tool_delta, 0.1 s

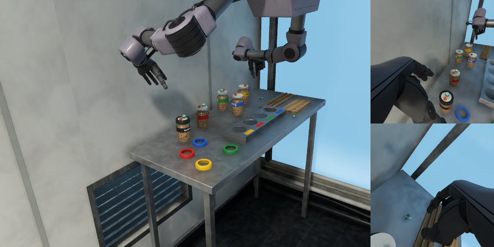R 383 519 1872, 12 99 -7, 68 -2 74, 16, tips 15 24 125, 22 68 126, 5 43 74, -11 40 66, -27 38 59. L -113 366 1292, 49 87 7, 15 0 -99, 96, tips 15 12 123, 26 -105 124, 5 -106 125, -16 -106 122, -40 -102 103. Base. Camera 687, -3 39 92, 100 7 0

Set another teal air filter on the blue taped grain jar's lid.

R499499500500500500501t500500500i500500500m500500499r500501499l500500500 L500501500t500500500 B506455500
